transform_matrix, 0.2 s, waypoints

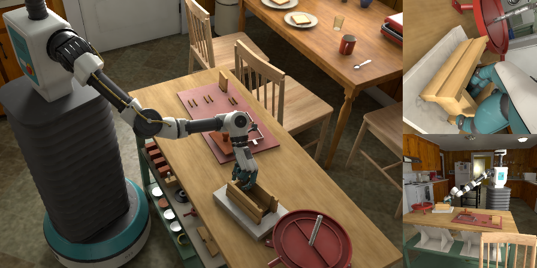R 271 -742 90, -41 4 -91, -2 -100 -4, 37, tips 15 21 125, 24 72 126, 7 72 126, -10 40 66, -21 39 59. Base. Camera -482 -1336 1244, 49 52 -69, 73 -68 1
matrix: 0.913 -0.019 -0.407 0.271 -0.003 -0.999 0.040 -0.742 -0.408 -0.035 -0.913 0.090; gripper: 0.037; thumb: 0.015 0.021 0.125; index: 0.024 0.072 0.126; middle: 0.007 0.072 0.126; ring: -0.010 0.040 0.066; little: -0.021 0.039 0.059
base: 0.000 0.000 0.000

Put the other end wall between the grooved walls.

matrix: 0.913 -0.019 -0.407 0.271 -0.003 -0.999 0.040 -0.741 -0.407 -0.035 -0.913 0.108; thumb: 0.015 0.020 0.124; index: 0.024 0.073 0.126; middle: 0.007 0.073 0.126
